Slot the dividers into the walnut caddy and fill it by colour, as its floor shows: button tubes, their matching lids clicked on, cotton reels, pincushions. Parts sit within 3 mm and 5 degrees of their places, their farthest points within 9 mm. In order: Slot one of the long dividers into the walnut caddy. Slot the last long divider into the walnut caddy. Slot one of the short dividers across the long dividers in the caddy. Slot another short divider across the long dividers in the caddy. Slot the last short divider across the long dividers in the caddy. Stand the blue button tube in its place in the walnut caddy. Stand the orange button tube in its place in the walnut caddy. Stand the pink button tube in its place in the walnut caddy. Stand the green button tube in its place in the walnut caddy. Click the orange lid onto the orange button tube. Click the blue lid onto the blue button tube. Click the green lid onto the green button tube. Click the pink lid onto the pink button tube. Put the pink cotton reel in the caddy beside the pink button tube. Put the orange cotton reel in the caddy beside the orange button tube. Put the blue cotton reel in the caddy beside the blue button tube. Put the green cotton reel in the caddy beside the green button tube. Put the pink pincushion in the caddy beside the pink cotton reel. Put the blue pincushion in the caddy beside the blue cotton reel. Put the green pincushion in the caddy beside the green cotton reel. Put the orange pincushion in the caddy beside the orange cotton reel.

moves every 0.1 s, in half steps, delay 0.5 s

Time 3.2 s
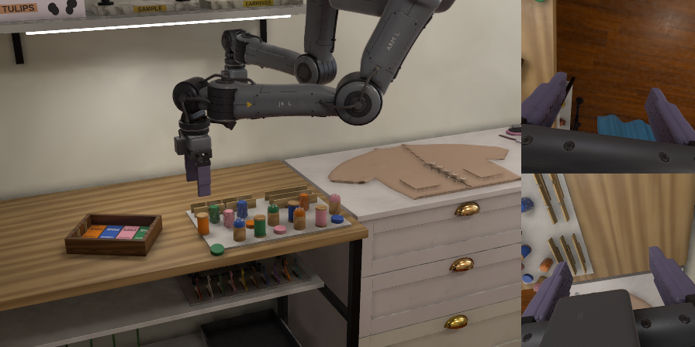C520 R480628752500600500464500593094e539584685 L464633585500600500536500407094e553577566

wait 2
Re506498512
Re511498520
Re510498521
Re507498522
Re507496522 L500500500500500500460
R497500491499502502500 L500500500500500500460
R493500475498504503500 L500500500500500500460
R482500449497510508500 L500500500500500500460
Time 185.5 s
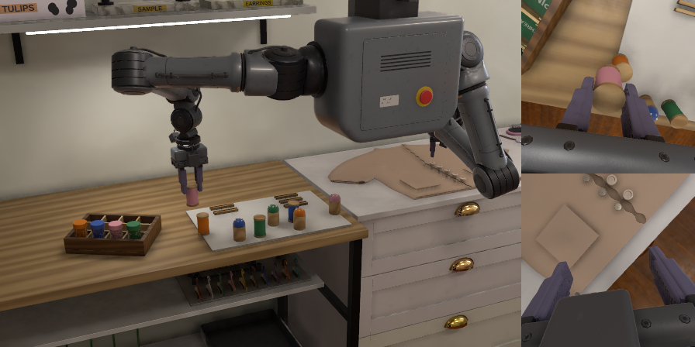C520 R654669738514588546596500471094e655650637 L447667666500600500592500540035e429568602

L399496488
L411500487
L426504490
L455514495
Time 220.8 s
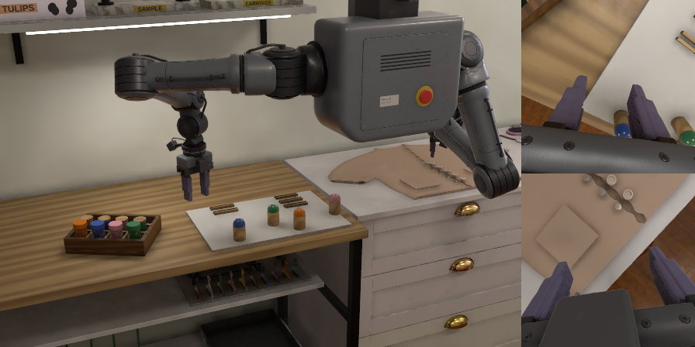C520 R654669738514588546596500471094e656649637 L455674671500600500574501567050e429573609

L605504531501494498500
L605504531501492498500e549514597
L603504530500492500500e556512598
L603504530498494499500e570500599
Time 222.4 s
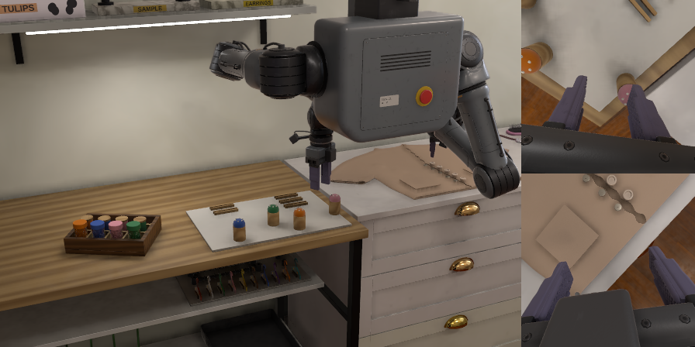C520 R654669738514588546596500470094e656649637 L547677697500600500561500580050e480577683

hold
hold
hold
L497510501
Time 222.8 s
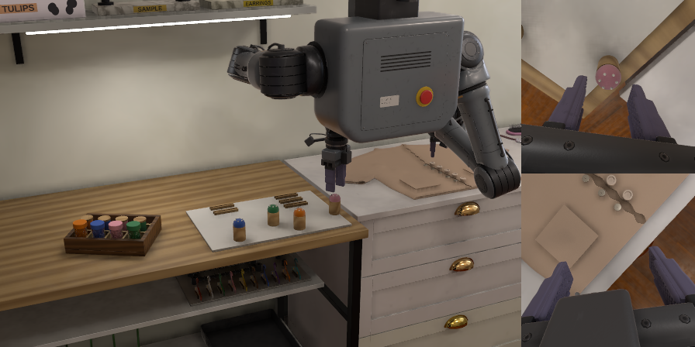C520 R654669738514588546596500471094e656649637 L557681699500600499559501580050e492581687

L497524501
L498536499
L500540500
L500536500
L500526500
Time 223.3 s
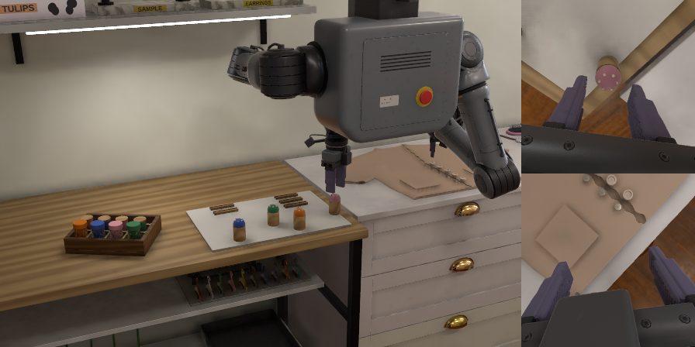C520 R654669738514588546596500471094e656650637 L557681699500600500560500580050e492581687

L500512500
hold
hold
L500500500501500498482
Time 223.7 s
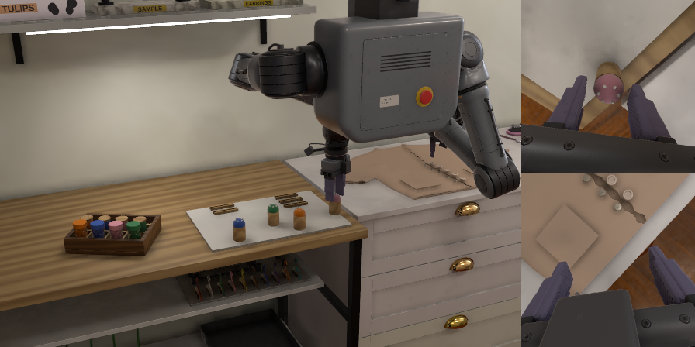C520 R654669738514588546596500471094e656650637 L556689699500600499560501580050e492586687

hold
hold
hold
hold
hold
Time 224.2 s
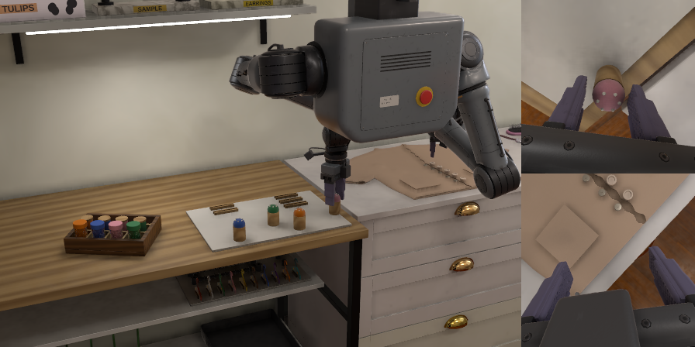C520 R654669738514588546596500471094e656650637 L556691699500600500560500580050e493588686

hold
hold
L500500500499500502496
hold
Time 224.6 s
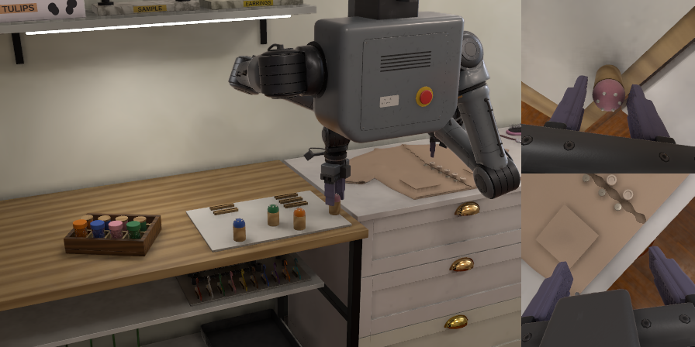C520 R654669738514588546596500471094e656650637 L556691699501600500560500580041e492588686

hold
hold
L500486500
L497470501
L488446499
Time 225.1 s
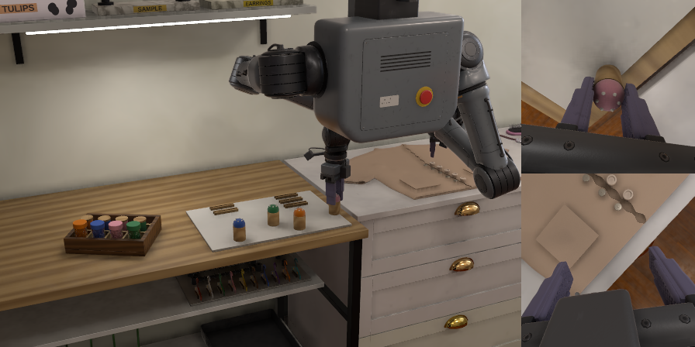C520 R654669738514588546596500471094e656650637 L556691699500600500560500580035e493588686

L475426495500498500500
L450426492500490500500e440446485
Re497500498 L426438488500484500500e431436477
L410460482500476500500e421440467
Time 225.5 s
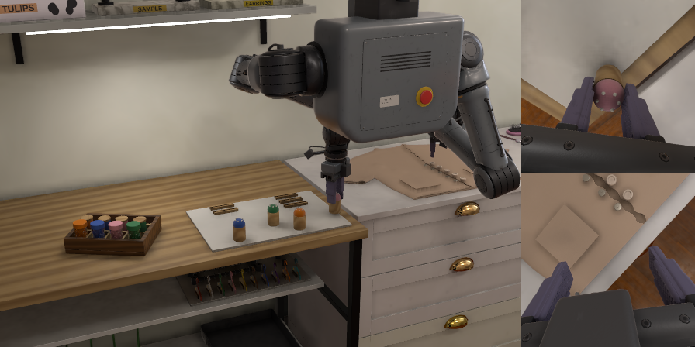C520 R654669738514588546596500471094e656650637 L556689699500600500560500580035e493587686

L402480480500470500500e417462455
L399494481497466501500e413482447
L402498480498466499500
L405498483500466500500
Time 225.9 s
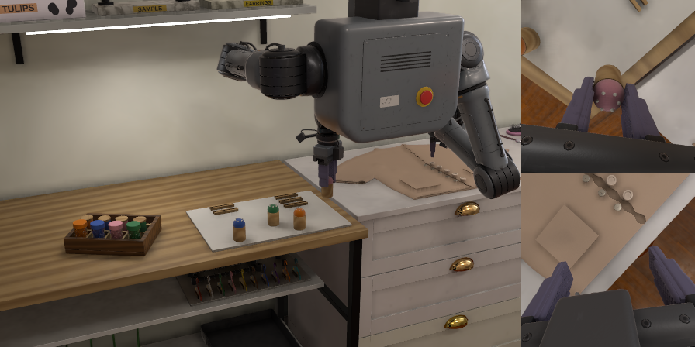C520 R654669738514588546596500471094e656650637 L548675698500600500555500583035e485578685

L409498483499464502500
L414498484499464502500
L417500484500464500500
L417500484500464500500
